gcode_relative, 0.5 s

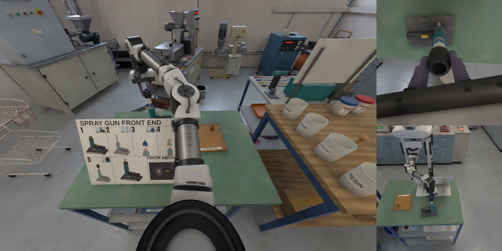R 854 253 233, -2 0 -100, -34 94 0, 36. Base. Camera 251 3 593, 71 3 -70, 4 -100 0

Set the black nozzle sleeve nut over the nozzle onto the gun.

G91 G1 X0.9 Y0.4 Z-12.4 A0.0 B0.0 C0.0 S0.0
